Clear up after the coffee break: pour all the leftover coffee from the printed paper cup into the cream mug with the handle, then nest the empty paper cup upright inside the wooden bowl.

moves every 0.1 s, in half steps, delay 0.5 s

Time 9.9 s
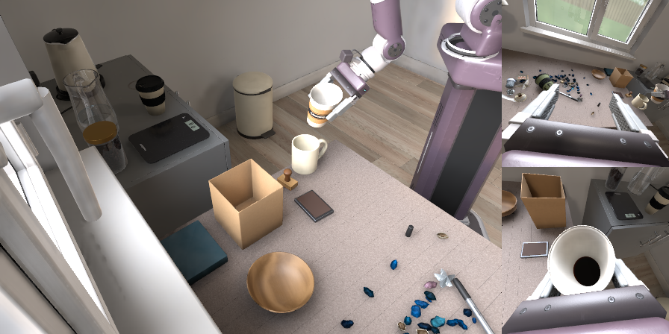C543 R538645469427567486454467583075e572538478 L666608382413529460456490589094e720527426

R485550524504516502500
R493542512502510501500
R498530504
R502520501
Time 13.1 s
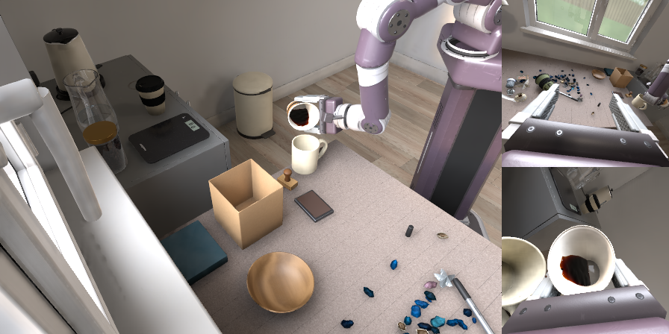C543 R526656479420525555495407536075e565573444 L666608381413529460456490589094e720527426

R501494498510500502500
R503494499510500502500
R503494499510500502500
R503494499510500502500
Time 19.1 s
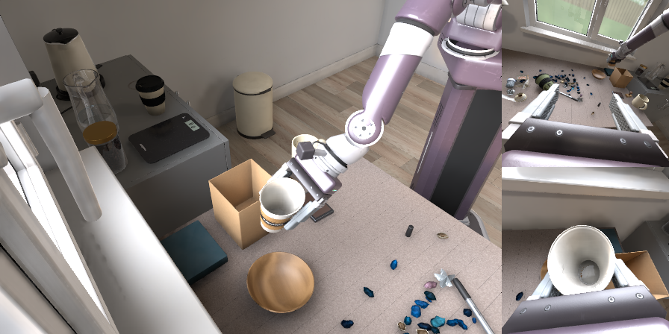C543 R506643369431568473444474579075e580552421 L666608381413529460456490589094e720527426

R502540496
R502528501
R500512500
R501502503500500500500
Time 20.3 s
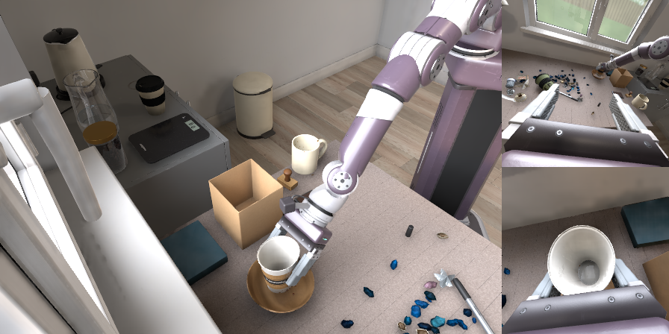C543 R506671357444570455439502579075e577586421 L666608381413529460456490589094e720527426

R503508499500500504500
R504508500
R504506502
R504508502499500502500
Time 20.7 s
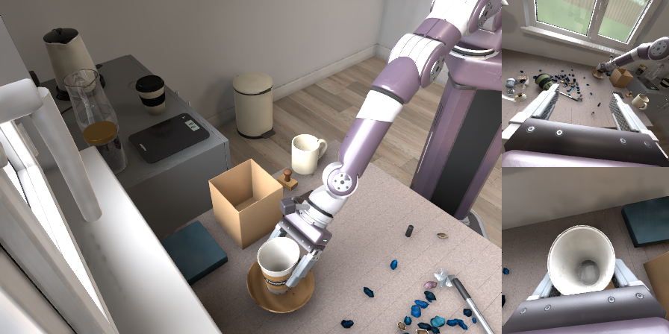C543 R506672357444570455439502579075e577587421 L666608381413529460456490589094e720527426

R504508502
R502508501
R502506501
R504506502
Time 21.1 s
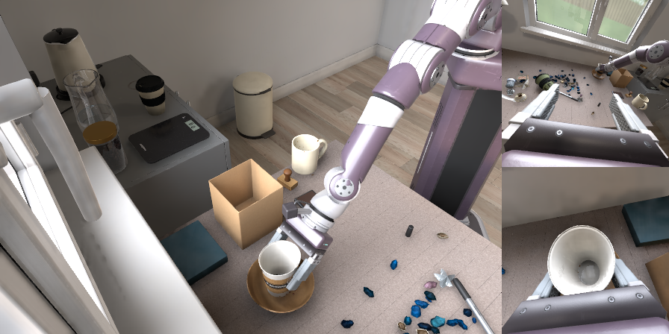C543 R507674356443569455439500579075e577590421 L666608381413529460456490589094e720527426

R502502501
R501504503
R503496503
hold
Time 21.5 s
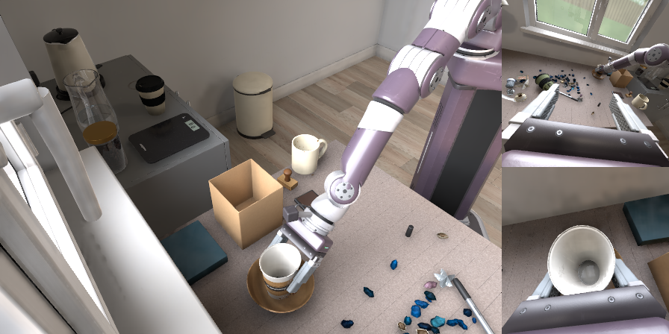C543 R507677356442568455439500579075e578593421 L666608381413529460456490589094e720527426

hold
hold
hold
R502496501
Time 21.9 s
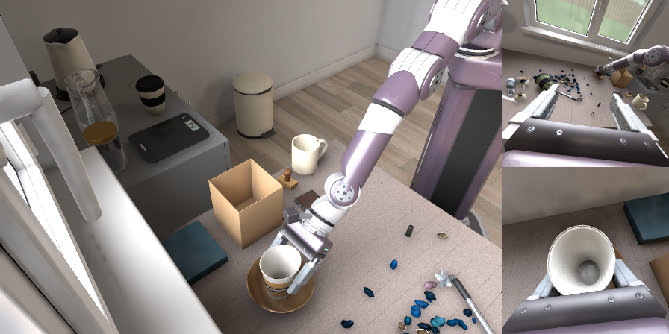C543 R507678356442568455439500579076e578594421 L666608382413529460456490589094e720527426

hold
hold
hold
hold
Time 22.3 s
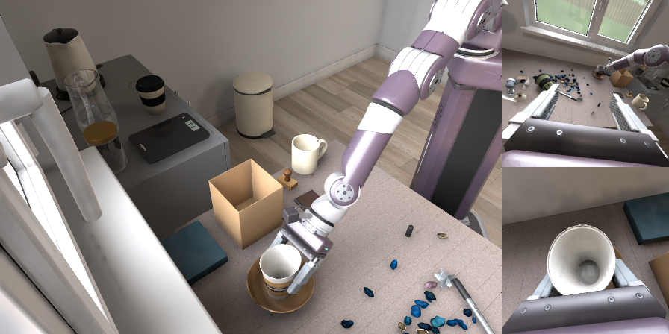C543 R507677356442568455439500579075e578594421 L666608381413529460456490589094e720527426

hold
R501498503501500503519
hold
R504498502500500500500
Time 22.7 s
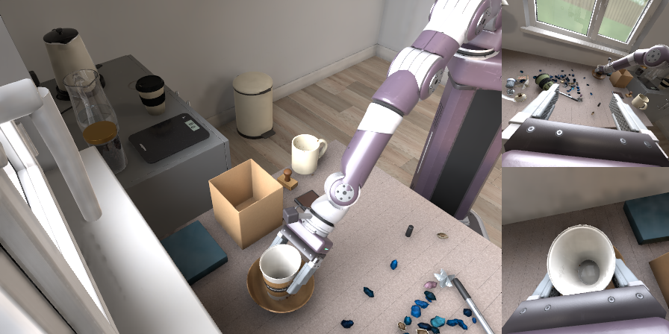C543 R507677356442568455439500579075e578594421 L666608381413529460456490589094e720527426

R504498502
hold
R506492507
R513484510
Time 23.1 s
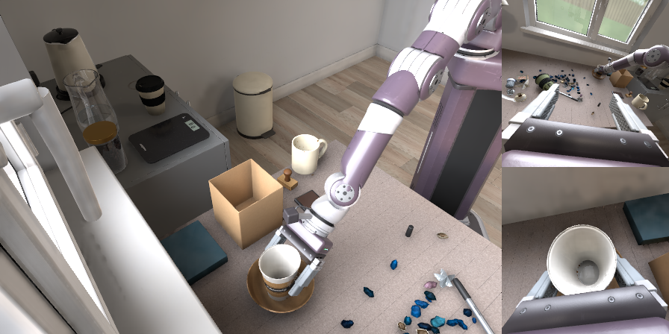C543 R507677356442568455439499579094e578594421 L666608381413529460456490589094e720527426

R523470518
R533460525
R542444533
R549432538
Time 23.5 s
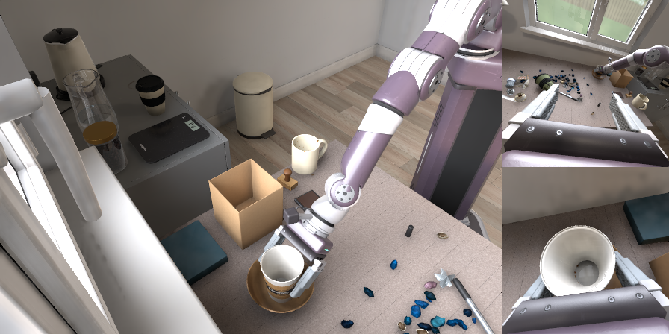C543 R507677356442568455439499579094e578593421 L666608381413529460456490589094e720527426

R554420541
R554414541
R547416538
R537426531
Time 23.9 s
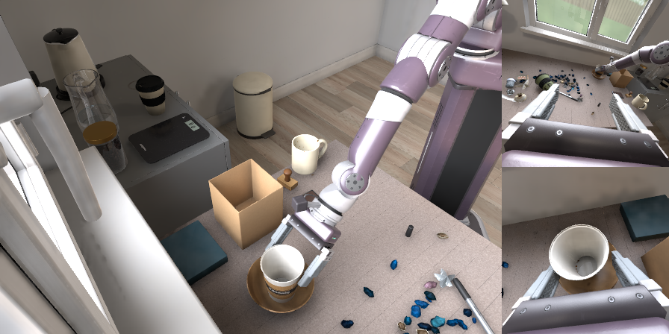C543 R512671360442568455439499579094e582588424 L666608381413529460456490589094e720527426

R524444519
R513464510
R507482505
R503492503
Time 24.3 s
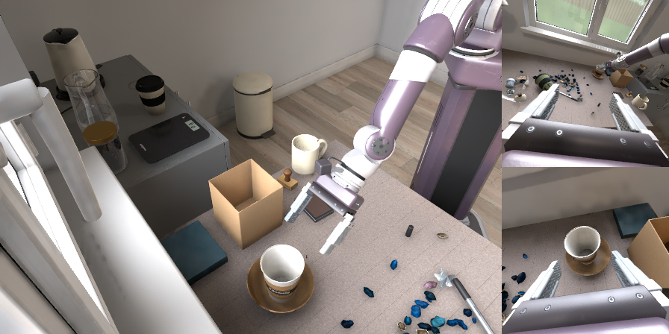C543 R523654368442567455438499579094e591571432 L666608381413529460456490589094e720527426

hold
hold
hold
hold
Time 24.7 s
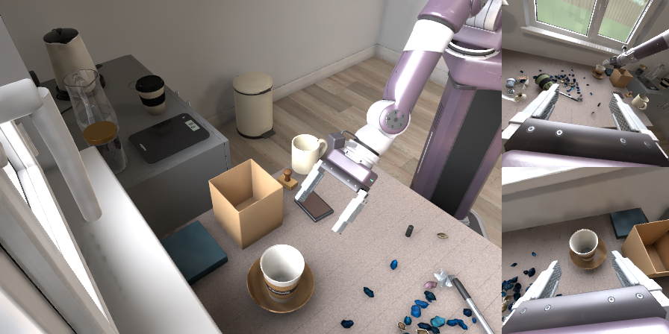C543 R527644372442568455439499579094e596558436 L666608381413529460456490589094e720527426

hold
hold
hold
hold
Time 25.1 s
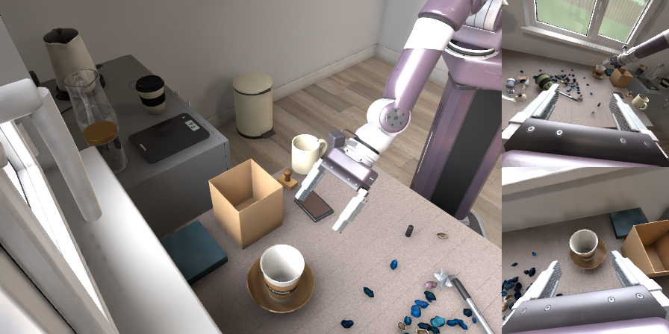C543 R527644372442568455439499579094e596558436 L666608381413529460456490589094e720527426

hold
hold
hold
hold
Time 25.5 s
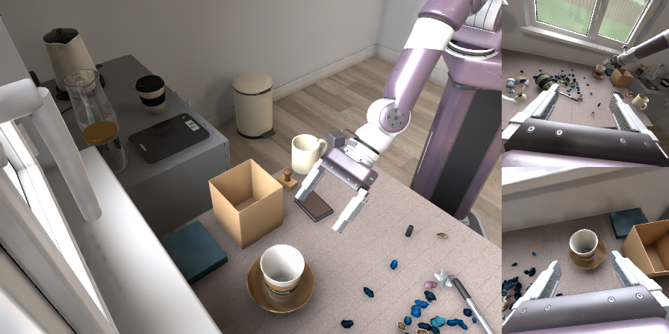C543 R527644372442568455439499579094e596558436 L666608381413529460456490589094e720527426

hold
hold
hold
hold
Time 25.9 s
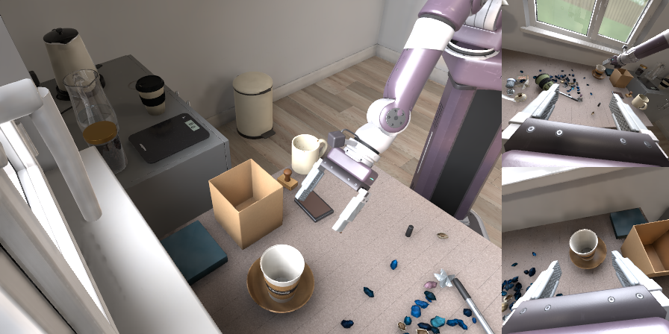C543 R527644372442568455439499579094e596558436 L666608381413529460456490589094e720527426

hold
hold
hold
hold
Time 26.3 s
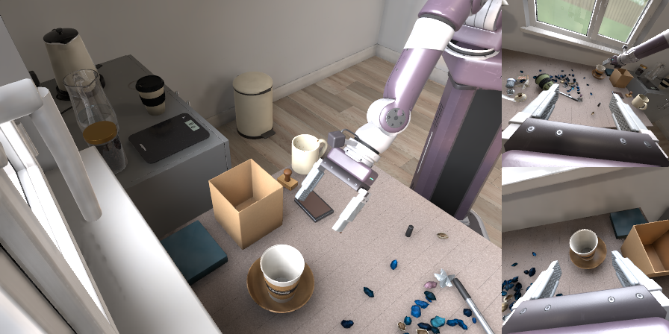C543 R527644372442568455439499579094e596558436 L666608381413529460456490589094e720527426

done
